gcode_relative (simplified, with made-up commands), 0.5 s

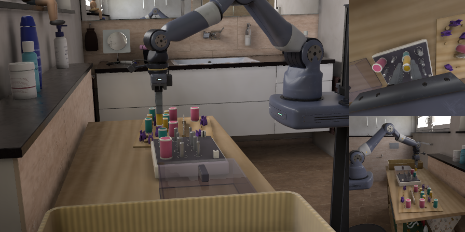R 622 183 961, 0 -1 -100, -1 -100 1, 22. Base. Camera 703 1532 1256, -9 -97 -23, -99 10 -3

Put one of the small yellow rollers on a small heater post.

G91 G1 X-7.7 Y57.1 Z-9.2 A0.0 B0.0 C0.0 S16.3
